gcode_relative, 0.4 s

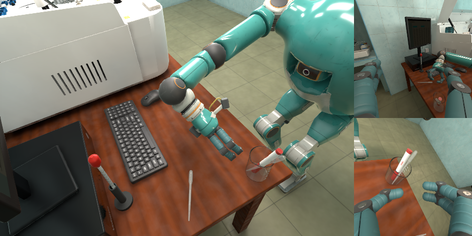R 572 130 141, -41 68 -61, 41 73 55, 35, tips 0 -26 129, 12 25 131, -12 25 130. L 418 342 404, 91 -41 -7, -42 -89 -16, 126, tips 0 75 145, 12 -74 147, -12 -74 147. Camera 811 350 611, -25 -64 -73, -88 46 -10

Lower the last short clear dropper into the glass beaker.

T1 G91 G1 X23.9 Y-17.5 Z-10.9 A-2.3 B-14.5 C6.7 S34.7
